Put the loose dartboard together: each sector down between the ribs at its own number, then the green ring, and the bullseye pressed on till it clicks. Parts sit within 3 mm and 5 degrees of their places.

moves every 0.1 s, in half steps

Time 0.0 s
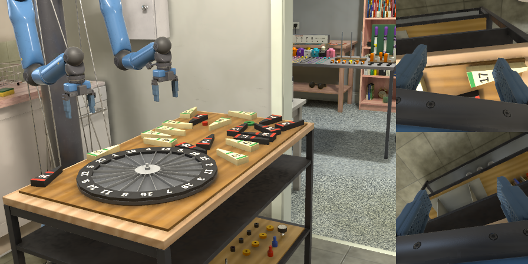C517 R377618723500600500575500567094e321584774 L460618777500600500574500567094e409581835

hold
B501500501
B504501502
L500500500 B509501504
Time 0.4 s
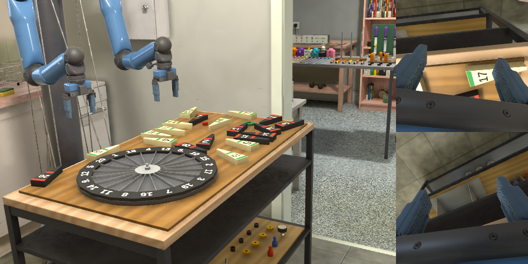C517 R378618723500600500574500567094e322584773 L460618777500600500574500567094e409581835

B513502507
B517503510
B521504511
B524504513
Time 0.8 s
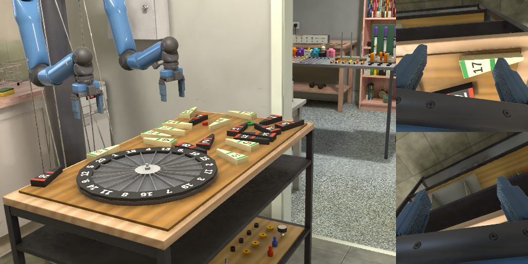C517 R388618718500600500572500569094e329584768 L469618776500600500572500569094e415581832

B527504514
B530505516
B532505517
B534506519
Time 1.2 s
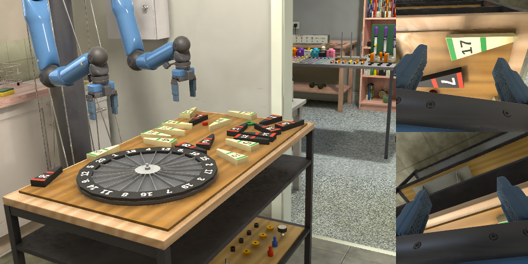C517 R405618712500600500569500573094e342584760 L482618774500600500568500573094e425581828

B536506520
B537506520
B537506520
B537507520
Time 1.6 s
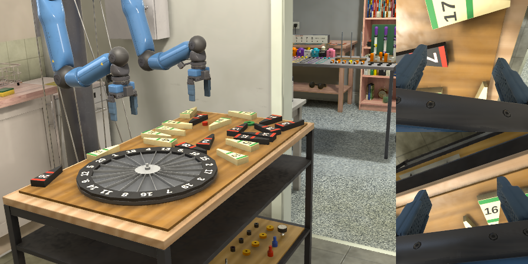C517 R426618706500600500564500577094e360584750 L499618773500600500564500577094e438581823

B537507520
B537506520
B535506519
B534506518
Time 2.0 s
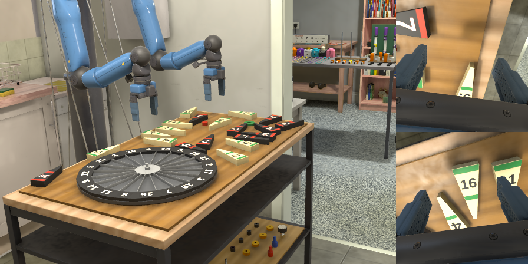C517 R446618702500600500559500581094e378584741 L515618772500600500559500581094e452581819

B531505517
B529504516
B526504514
B522504512
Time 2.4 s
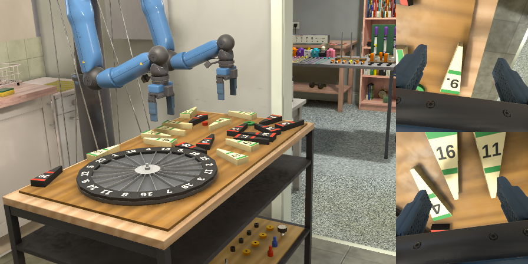C517 R462618699500600500555500583094e393584735 L528618773500600500555500584094e463581816

B518503510
B515502508
B512502506
B507501504
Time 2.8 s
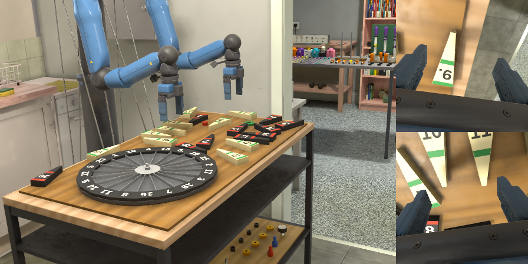C517 R470618698500600500553500585094e401584732 L534618773500600500553500585094e469581815

hold
hold
hold
hold
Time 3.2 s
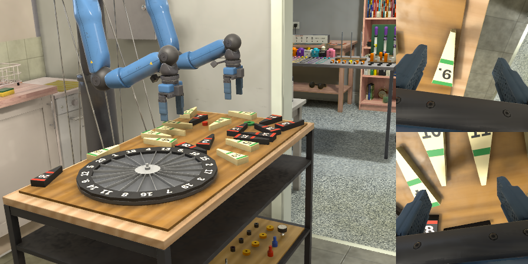C517 R470618698500600500553500585094e402584731 L534618773500600500553500585094e469581815

hold
hold
R520492497499498497460 L513492491500510500500
R539482493498498495460 L522480482500520500500
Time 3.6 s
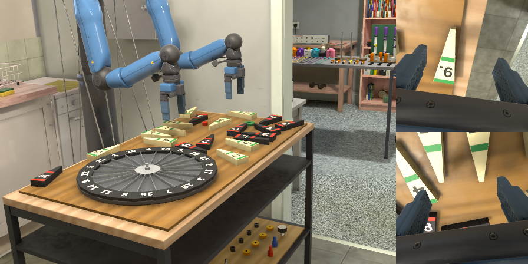C517 R473617698501600499552500585094e403583731 L536617772500600500557500582094e470581814

R560474488496498494460 L533468474498528499500
R575466484496496494500 L544462466499532497500
R587460484498496495460 L553458462498530495500
R594458483498496495461 L557454459498530495500
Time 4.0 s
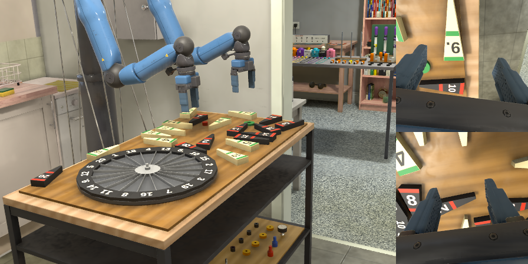C517 R490609694505600498550499586056e416580726 L546608765503600499575499567094e480577808

R594458483 L556452457498532495500
R592458482500496500500 L555452458498532495500
R592458482502496505500 L555452458499532497500
R594460483503496508500 L555452458500532500500
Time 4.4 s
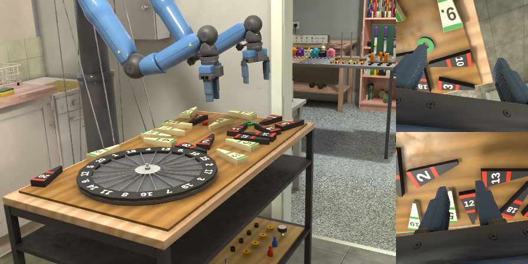C517 R511600690503600498548500588038e437571719 L558597755504600497589498546094e492569799

R594460483504496506500 L555454458503530504500
R592458482503496504500 L557454459506530505500
R592458482 L558452457504532505500
R592458482500498500500 L555452458501532503500
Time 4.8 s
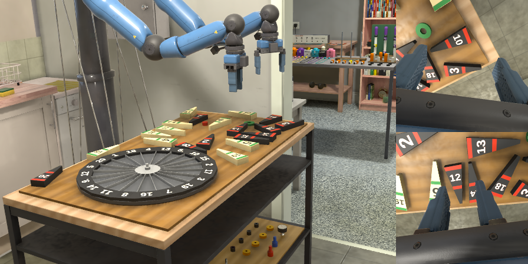C517 R532591686500600500546500589038e457553713 L571587746500600500597500523094e506554789

R586460485500496500500 L548456464500530500500
R574464486 L543460468500530500500
R557474489499496497500 L533468474500528500500
R539482493 L522478482499522497500
